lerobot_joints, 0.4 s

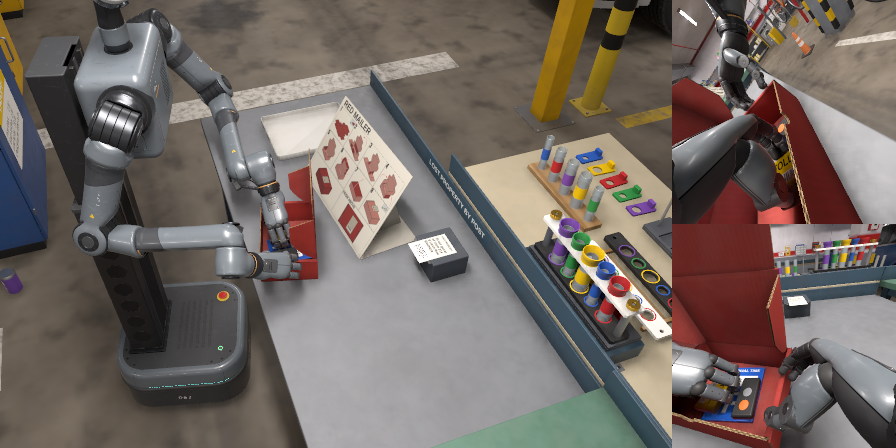R joints -26 13 12 122 55 -66 6, 396 -283 89, 1 64 -77, 99 -10 -8, 51, tips 20 14 124, 27 80 124, 6 82 125, -16 84 121. L joints 28 22 -75 99 21 -44 -2, 399 -133 29, 22 -1 -98, -13 99 -4, 49, tips 17 -11 124, 26 -78 125, 6 -76 122, -15 -75 121. Torso joints 766. Base. Camera 460 -1392 1353, 6 70 -71, 100 -8 0
{"right_j1.pos": -26.3, "right_j2.pos": 13.4, "right_j3.pos": 11.9, "right_j4.pos": 122.0, "right_j5.pos": 55.5, "right_j6.pos": -66.0, "right_j7.pos": 5.9, "right_grip.pos": 53, "right_thumb_x.pos": 19.7, "right_thumb_y.pos": 14.2, "right_thumb_z.pos": 123.7, "right_index_x.pos": 26.6, "right_index_y.pos": 80.3, "right_index_z.pos": 124.3, "right_middle_x.pos": 5.6, "right_middle_y.pos": 82.3, "right_middle_z.pos": 124.7, "right_ring_x.pos": -15.9, "right_ring_y.pos": 83.6, "right_ring_z.pos": 120.9, "left_j1.pos": 27.7, "left_j2.pos": 21.5, "left_j3.pos": -75.0, "left_j4.pos": 98.7, "left_j5.pos": 20.6, "left_j6.pos": -44.2, "left_j7.pos": -2.4, "left_grip.pos": 51, "left_thumb_x.pos": 17.2, "left_thumb_y.pos": -11.4, "left_thumb_z.pos": 123.7, "left_index_x.pos": 26.3, "left_index_y.pos": -77.5, "left_index_z.pos": 124.6, "left_middle_x.pos": 5.6, "left_middle_y.pos": -75.6, "left_middle_z.pos": 122.4, "left_ring_x.pos": -15.1, "left_ring_y.pos": -74.9, "left_ring_z.pos": 121.2, "t1.pos": 765.5, "forward.pos": 0.0, "left.pos": 0.0, "turn_left.pos": 0.0}

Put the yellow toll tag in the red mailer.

{"right_j1.pos": -26.3, "right_j2.pos": 13.3, "right_j3.pos": 11.7, "right_j4.pos": 121.5, "right_j5.pos": 55.3, "right_j6.pos": -65.8, "right_j7.pos": 5.5, "right_grip.pos": 57, "right_thumb_x.pos": 17.2, "right_thumb_y.pos": 11.8, "right_thumb_z.pos": 123.8, "right_index_x.pos": 26.5, "right_index_y.pos": 81.5, "right_index_z.pos": 124.4, "right_middle_x.pos": 5.6, "right_middle_y.pos": 81.7, "right_middle_z.pos": 124.9, "right_ring_x.pos": -16.1, "right_ring_y.pos": 83.4, "right_ring_z.pos": 120.8, "left_j1.pos": 29.3, "left_j2.pos": 23.3, "left_j3.pos": -73.5, "left_j4.pos": 105.4, "left_j5.pos": 22.1, "left_j6.pos": -50.1, "left_j7.pos": -1.1, "left_grip.pos": 51, "left_thumb_x.pos": 17.3, "left_thumb_y.pos": -12.8, "left_thumb_z.pos": 123.7, "left_index_x.pos": 26.0, "left_index_y.pos": -78.1, "left_index_z.pos": 124.8, "left_middle_x.pos": 5.6, "left_middle_y.pos": -77.0, "left_middle_z.pos": 123.4, "left_ring_x.pos": -14.9, "left_ring_y.pos": -75.1, "left_ring_z.pos": 121.0, "t1.pos": 765.2, "forward.pos": 0.0, "left.pos": 0.0, "turn_left.pos": 0.0}
